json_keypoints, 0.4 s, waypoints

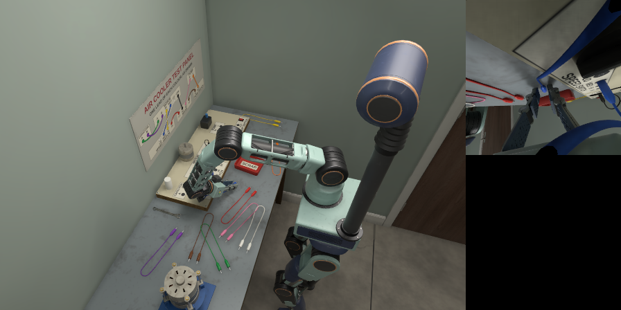R 434 -106 23, -34 -71 -61, 90 -43 -1, 22. Base. Camera 89 813 1245, 24 -65 -72, -95 -32 -2
{"arm": {"points": [475.6, -20.9, 96.4, 415.5, -97.2, 22.9, 453.4, -115.1, 22.4]}, "base": [0.0, 0.0, 0.000]}

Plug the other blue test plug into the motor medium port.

{"arm": {"points": [475.6, -20.8, 96.4, 425.3, -101.8, 22.8, 443.4, -110.4, 22.5]}, "base": [0.0, 0.1, 0.000]}
